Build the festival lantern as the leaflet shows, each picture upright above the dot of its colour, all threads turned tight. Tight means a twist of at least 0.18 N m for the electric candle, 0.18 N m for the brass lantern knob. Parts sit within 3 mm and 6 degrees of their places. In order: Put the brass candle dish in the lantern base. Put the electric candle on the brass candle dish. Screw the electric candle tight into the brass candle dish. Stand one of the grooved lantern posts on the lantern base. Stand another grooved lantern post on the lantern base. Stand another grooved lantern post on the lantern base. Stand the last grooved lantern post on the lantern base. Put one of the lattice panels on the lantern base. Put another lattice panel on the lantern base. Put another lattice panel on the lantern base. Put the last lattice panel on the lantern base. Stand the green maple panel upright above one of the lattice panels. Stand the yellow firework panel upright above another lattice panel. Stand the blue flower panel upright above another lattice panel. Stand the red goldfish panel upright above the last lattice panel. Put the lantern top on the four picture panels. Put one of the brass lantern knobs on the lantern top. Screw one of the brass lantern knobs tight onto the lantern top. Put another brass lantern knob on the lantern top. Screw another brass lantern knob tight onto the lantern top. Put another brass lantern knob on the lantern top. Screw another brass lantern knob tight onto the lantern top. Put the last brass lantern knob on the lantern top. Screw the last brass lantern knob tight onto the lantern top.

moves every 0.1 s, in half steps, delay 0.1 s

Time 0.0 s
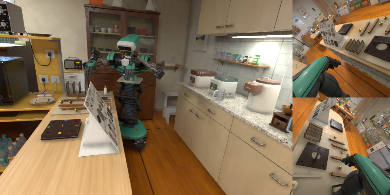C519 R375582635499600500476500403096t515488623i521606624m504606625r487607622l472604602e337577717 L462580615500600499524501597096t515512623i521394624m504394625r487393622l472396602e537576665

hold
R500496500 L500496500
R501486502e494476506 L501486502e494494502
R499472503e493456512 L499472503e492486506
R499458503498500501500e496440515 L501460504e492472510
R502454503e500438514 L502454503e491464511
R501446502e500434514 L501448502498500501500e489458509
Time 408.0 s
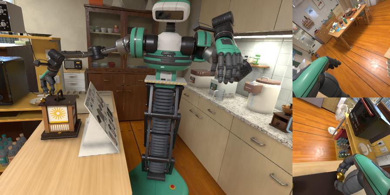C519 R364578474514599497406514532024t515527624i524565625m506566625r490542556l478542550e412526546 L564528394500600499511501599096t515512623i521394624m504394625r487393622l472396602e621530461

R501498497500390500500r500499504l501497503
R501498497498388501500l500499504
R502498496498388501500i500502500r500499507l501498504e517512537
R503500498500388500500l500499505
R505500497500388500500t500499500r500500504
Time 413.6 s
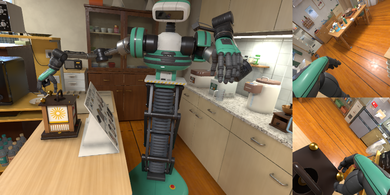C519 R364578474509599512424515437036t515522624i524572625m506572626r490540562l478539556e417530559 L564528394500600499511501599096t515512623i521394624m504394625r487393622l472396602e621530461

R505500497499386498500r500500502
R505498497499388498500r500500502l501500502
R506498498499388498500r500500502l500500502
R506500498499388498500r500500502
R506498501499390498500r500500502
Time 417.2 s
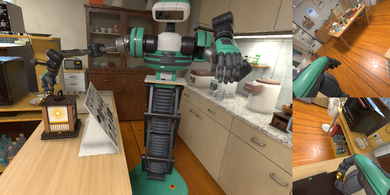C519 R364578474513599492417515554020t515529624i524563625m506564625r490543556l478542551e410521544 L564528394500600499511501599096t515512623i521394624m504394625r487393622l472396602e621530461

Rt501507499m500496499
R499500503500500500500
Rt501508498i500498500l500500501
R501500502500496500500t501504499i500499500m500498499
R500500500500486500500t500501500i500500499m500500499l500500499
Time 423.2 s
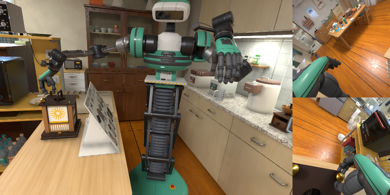C519 R364578474515599502401515503027t515524624i524567626m506567624r490543556l478541551e413524551 L564528394500600499511501599096t515512623i521394624m504394625r487393622l472396602e621530461

R502500496498388501500r500498507l501498506
R504500495500388500500t500499500m500502500l500499504
R505500497499388498500r500500503
R505500497499388498500r500500502l500500502e500500500
R503500498497388499500r500500502
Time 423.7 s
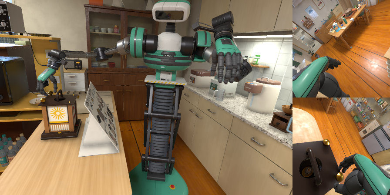C519 R364578474506599515443516419036t515521624i524572625m506572625r490541563l478540556e417529560 L564528394500600499511501599096t515512623i521394624m504394625r487393622l472396602e621530461

R504498499497386499500
R507498500499386498500r500500502l500500501e479480458
R506498498499386498500l500500501
R504498499499398498500
R503498501499416498500l501500501e479460447
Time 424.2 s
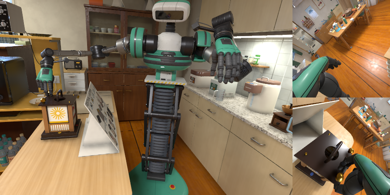C519 R365578474490599513544516412036t515521624i524572625m506572625r490541566l478540559e412523549 L564528394500600499511501599096t515512623i521394624m504394625r487393622l472396602e621530461

R502498503500440500500
R501498504500464500500
R499498503500484500500t500505500i500495500m500495500
hold
Rt500505500i500494500m501495500
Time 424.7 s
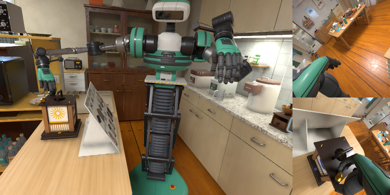C519 R365578474486599510568517429031t515523624i524570626m506570625r490541566l479539559e410519543 L564528394500600499511501599096t515512623i521394624m504394625r487393622l472396602e621530461

Rt500504500i500494500m501495500
Rt500504500m500495500
Rt500501500i500499500m500499500
Rt500504499i499498499m500499499r500500499
Rt501509497i499496498m500498498r500500497l500500497
Rt501511497i499495498m500496498
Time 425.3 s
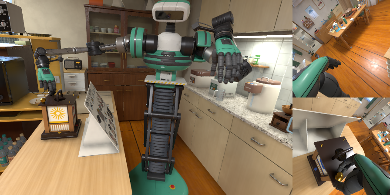C519 R365578474486599510568517429022t515527624i524564625m507564625r490541566l479540559e410518543 L564528394500600499511501599096t515512623i521394624m504394625r487393622l472396602e621530461

Rr500500497
R502498499500506500500t501510498i499494499m500495499r500500497l501500498
R502498499500520500500l501501498
R501500497500548500500r500500497l500501498
R497500499500584500500r499500497l500500498e519536554
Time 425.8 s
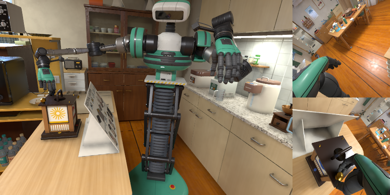C519 R365578474487599511561516423020t514528624i523563625m507564625r491541561l479540555e410520544 L564528394500600499511501599096t515512623i521394624m504394625r487393622l472396602e621530461

R494500499500608500500
R494500499500616500500t502511497r500501497l500501498
R494500499500618500500
R496500501501618502500e521524534
R497502499501618502500r500501498l500501498
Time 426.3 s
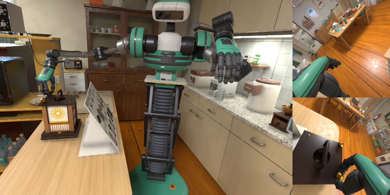C519 R364578474502599516472516405020t514528624i523563625m507564625r490541557l479541552e416528557 L564528394500600499511501599096t515512623i521394624m504394625r487393622l472396602e621530461

R497502499500618500500
R497500502500620500500
R496500505500620500500
R498502504503620501500
R498502504503618501500e473472446
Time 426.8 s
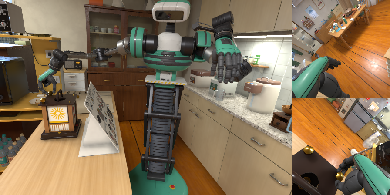C519 R364578474514599505404515476020t515528624i523563625m507563625r490542556l478542550e417530557 L564528394500600499511501599096t515512623i521394624m504394625r487393622l472396602e621530461

R499500506502618499500e469452439
R502502506502618499500
R502500506502594499500e477442443
R499500506502550499500
hold
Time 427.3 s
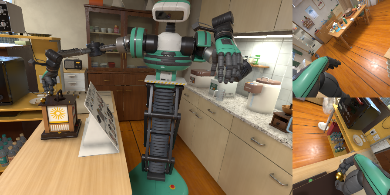C519 R364578474512599491423515562020t514528624i523563625m507563625r490542556l478542550e410520543 L564528394500600499511501599096t515512623i521394624m504394625r487393622l472396602e621530461

R499500503502502499500
hold
hold
R500500500500490500500t501506499i500498499m500498499
R500500500500478500500t499500500i500499500m500500501
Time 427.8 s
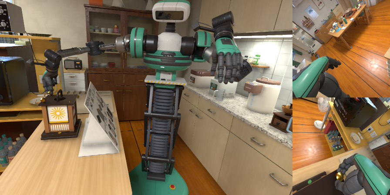C519 R364578474512599492423514562020t515528624i523563625m507563625r490542556l478542550e410518542 L564528394500600499511501599096t515512623i521394624m504394625r487393622l472396602e621530461

R500500500500458500500t500499500i500501500m500501500
R499500498499440498500t500498500i500502500m500502500
R498500497499416498500t500498500i500503500m500503500
R499500496500398500500t500498500i500503500m500503500
R501500497501390502500t500495500i500507500m500507500r500500503l500498503e525528555
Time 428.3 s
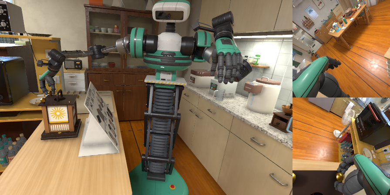C519 R364578474515599499403515517026t515525624i524566625m507566625r490542556l478542550e412525549 L564528394500600499511501599096t515512623i521394624m504394625r487393622l472396602e621530461

R502498496498388501500t500496500r500499504l500499503
R502498496497388499500t500498500r500498507l501498506
R504500495497388499500l500499503e512508526
R505500497498388501500r499500504
R505498497498388501500r500500502l500500502
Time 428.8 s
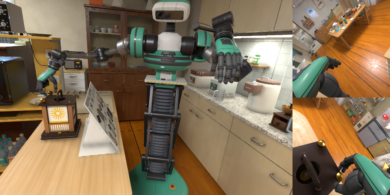C519 R364578474508599513432515428036t515521624i524572625m507572625r490540563l478540556e417530559 L564528394500600499511501599096t515512623i521394624m504394625r487393622l472396602e621530461

R505498497499388498500r500500502
R505498497499386498500r500500502
R504500499499386498500l500500502
R506498501499390498500e476466449
R504496502499406498500
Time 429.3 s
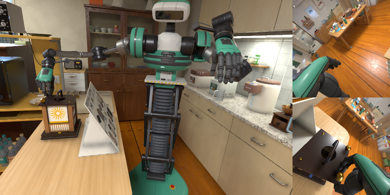C519 R365578474493599515523516404036t515521624i524572625m507572625r490540566l478540559e414528554 L564528394500600499511501599096t515512623i521394624m504394625r487393622l472396602e621530461

R503496501499428498500l501499501
R501498502499454498500
R501498502500474500500t500503500i500497500m500498500
Rt500505500i500495500m500495500
R500498500500496500500t500505500i500495500
